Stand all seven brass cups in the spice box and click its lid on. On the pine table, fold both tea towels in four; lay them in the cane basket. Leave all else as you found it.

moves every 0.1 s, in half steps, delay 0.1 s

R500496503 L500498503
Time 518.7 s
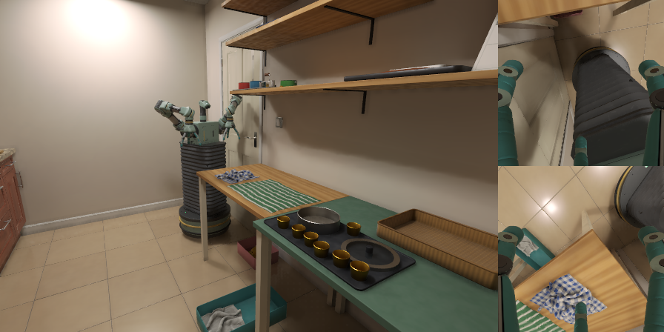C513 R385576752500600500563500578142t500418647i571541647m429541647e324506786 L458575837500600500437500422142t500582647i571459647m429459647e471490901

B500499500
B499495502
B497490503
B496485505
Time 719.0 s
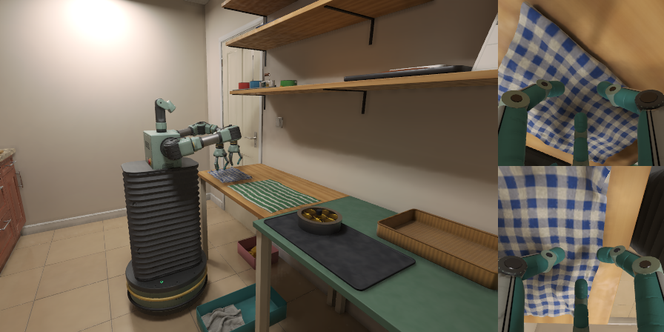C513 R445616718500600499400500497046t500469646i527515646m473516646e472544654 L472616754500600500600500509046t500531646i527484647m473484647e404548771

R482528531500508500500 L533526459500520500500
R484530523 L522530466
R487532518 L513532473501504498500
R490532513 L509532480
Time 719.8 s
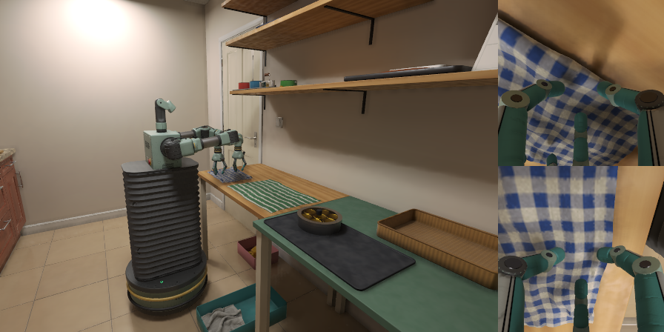C513 R442626724500600499400500501046t500469646i527515646m473516646e469551662 L479626746500600500600500499046t500531646i527484647m473484647e411555764

hold
hold
L499498497
R499506497 L499506497
R501514498503500499500 L499514497
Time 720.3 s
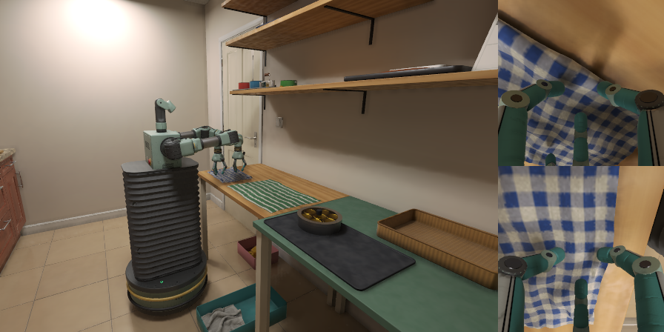C513 R442626724500600499400500500046t500469646i527515646m473516646e469552662 L479626746500600500600500499046t500531646i527484647m473484647e411555764

R503520499 L497520498
R502520501 L497522498
R502520501 L497520498
R502518501 L497518498
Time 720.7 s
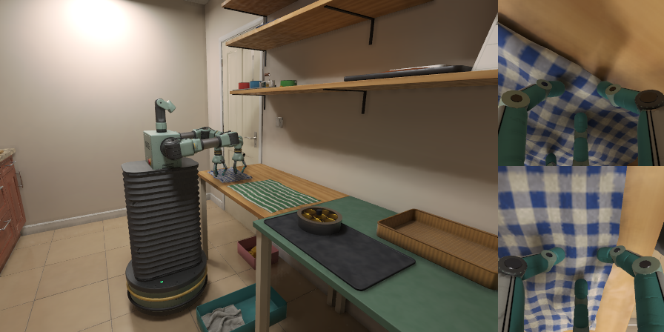C513 R442630725500600500400500500046t500469646i527515646m473516646e470555662 L479630746500600500600500499046t500531646i527484647m473484647e411558764

R502514501 L498514499
R500512500
R500508500m500499501
R501506498t500502500i498499500m502498500 L498508499499500502500m499500501
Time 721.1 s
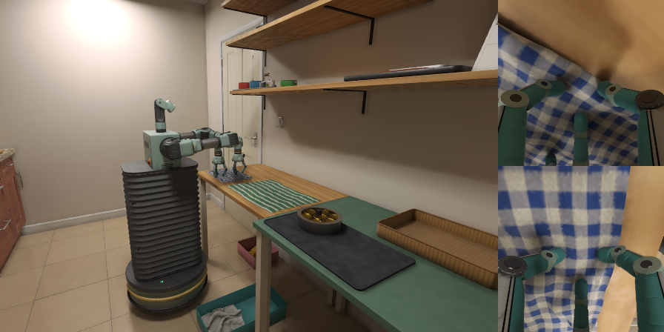C513 R442631725500600500400500501046t500469646i527515646m473516646e469555662 L479631746501600501600499499046t500531646i527485646m474484646e412558763

Rt500505499i493496499m506496499 L498506499
R501504498t500507498i491495497m509494497 Li499500501
Ri493496498m507496498
Rt500503500i497498500m503498500
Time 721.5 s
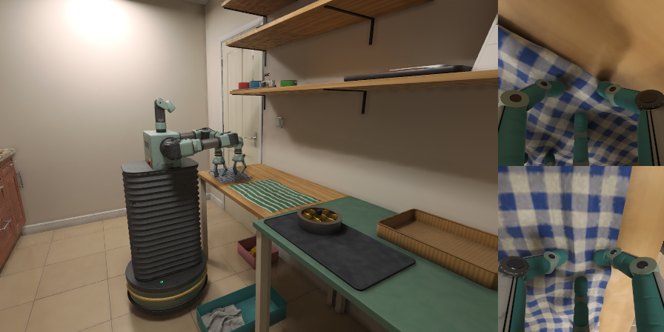C513 R443631725500600500400500501031t500475645i519511644m480512644e470555662 L479631746500600500600500499046t500531646i527484646m473484646e412558763

Rt500500501i501500501m499500501
Rm498501501
Ri502501501m498501501
Rt500499501i503502502
Rm498502501 Lm499501501
Rt500501501i500500501m500500501 Lt500496500i496502500m503502501
R498504499t500508497i491495496m509495496
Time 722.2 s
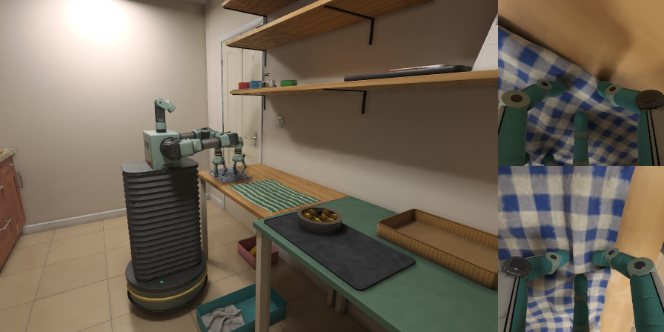C513 R443631725500600500400500501032t500475646i520511645m479512645e470555662 L479631746500600500600500499045t500530646i527485647m474484647e412558763

Rt500517493i481489490m520489490 L498506499t500496500i496502500m504503500
Rt500522490i475486485m525485485 L498504499t500496500i496502500m504503500
R497502498 Lt500496500i496502500m504503500
R497502498t500513494i485492491m515492491 Lt500496500i496502500m500501500
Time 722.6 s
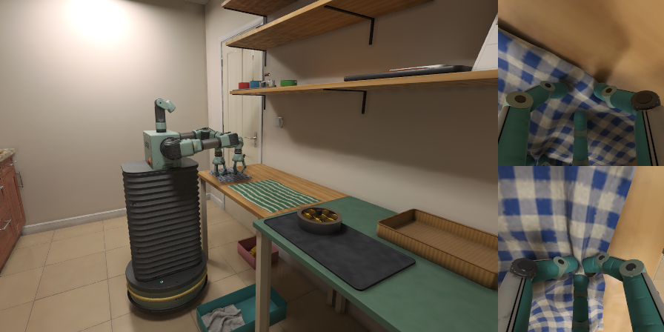C513 R443632725500600500400500501005t500487641i509504639m492503639e470556662 L479631745499600500600501499037t500525646i522487646m476485647e412558763

Rt500513494i484492491 Lt500496500i496503500
R495504497 Lt500496500i496503500
Rt500514494i483492490m516493491 Lt500496500i496503500
Rt500514493i483491489m517492490 Lt500496500i496503500
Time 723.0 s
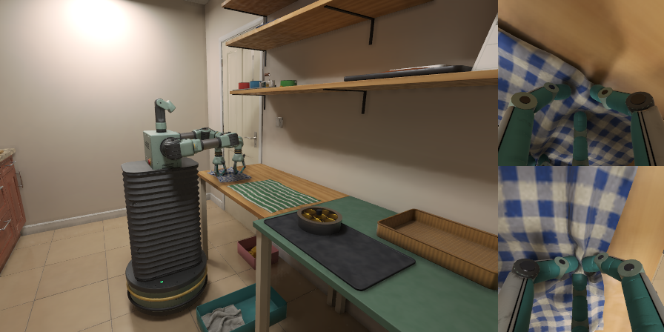C513 R443632725501600501400501501004t500488642i509504641m492503640e470556662 L479631745500600500600500499031t500520646i519489647m475484647e412558763

Rt500515493i482491489 L498506499t500496500i496503500m500501500
Rt500515492 Lt500496500i496503500
Rt500516492i481491488m518492489 Lt500495500i496503500
Ri481490487m518492488 L498504499t500495500i496503500m500501500
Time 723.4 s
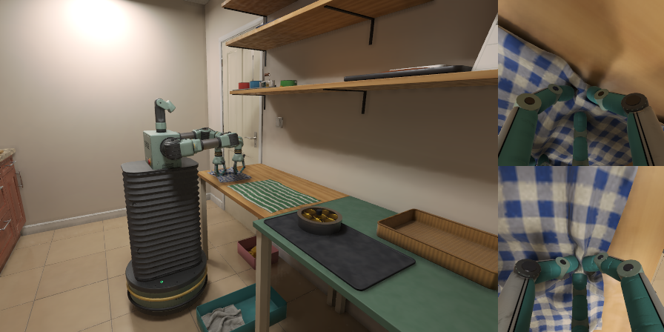C513 R443632725501600501400501501004t500488643i509504642m492503641e470556662 L479631745500600500600500499026t500516647i515491647m475484647e412558763

Lt500495500i495503500
Rt500516491m519491488 Lt500495500i495503500
L498506499t500495500i499501500m500501500
Lt500494500
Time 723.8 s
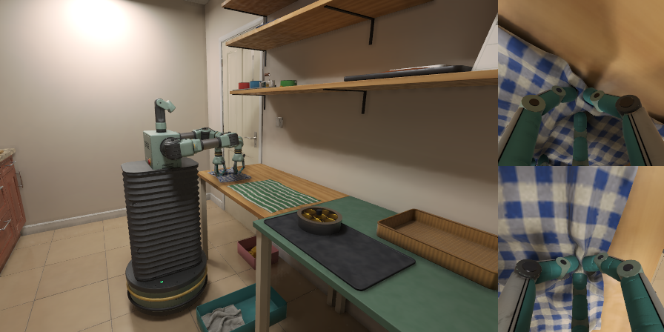C513 R443631725501600501400501501004t500488643i509504642m492503641e470556662 L479631746500600500600500499021t500511647i512492647m474484647e412558763

R497504498i480490487m519491487 L497506498t500494500
L497504498t500494500
R497506498t500517491 Lt500495497i494505497m505504498
Ri480490486 L496506500t500487492i482511490m518511493
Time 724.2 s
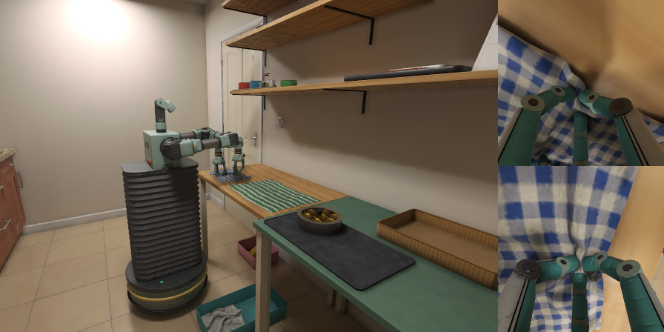C513 R443631725500600501400500501004t500488643i509504642m492503642e470556662 L479631745500600500600500499017t500505647i513492647m475485646e412558763

Lt500480486i473517481m527516486
R495504497 Lt500478485i471518478m526515485
hold
hold
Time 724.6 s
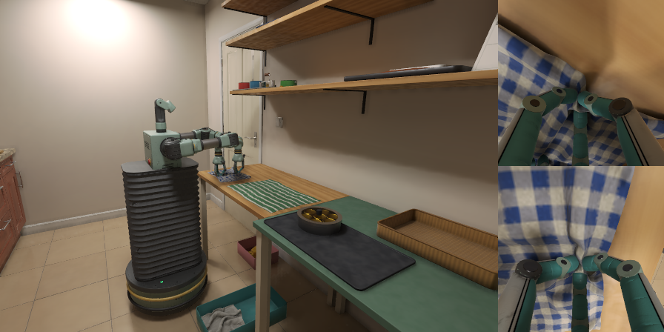C513 R443631725501600501400501501004t500488644i509504642m492503642e470555662 L478631745500600500600500499006t500504646i510492646m486491642e412558763

L499504502m518512488
R495506497
hold
hold
L499506502
hold
L499504502
hold
hold
hold
L499506502
hold
R495504497 L499504502
hold
R495506497
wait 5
R495498497 L499498502
R495492497 L499492502
R495482497 L499480502m518511489
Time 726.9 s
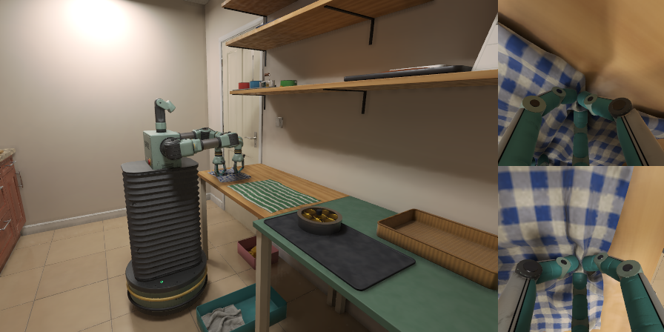C513 R443631725501600501400501501004t500488644i509504642m492503642e470555662 L478631745499600500600501499006t500503645i510492646m486491642e412558763

R495470497 L499470502
R495462497t500518490 L500460500
R496460495 L500458500
R494460494m520490486 L500458500501498498500
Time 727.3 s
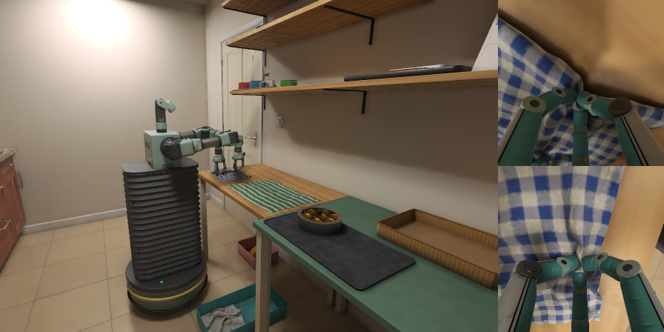C513 R443626725501600501400501500004t500489644i509504642m492503642e469552662 L478626745499600500600501499005t500503645i510491646m487492642e411555763

R496460495i479489485 L500460500
R495462497499500502500 L500460500
R495466497 L500464500
R495470497 L500468500
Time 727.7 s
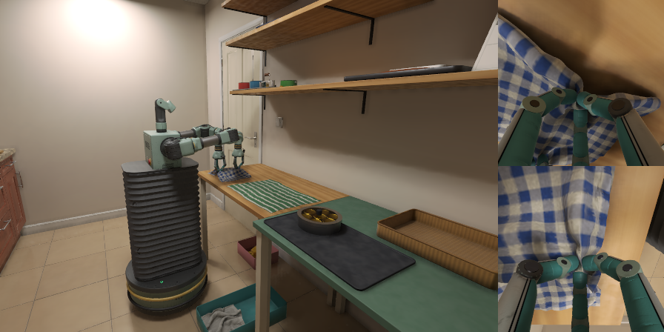C513 R443620725500600500400500500004t500488644i509504643m492503642e469548661 L478620745500600500600500500005t500503645i510491646m487492642e411551763

R496476495 L500474500
hold
R496492495
hold
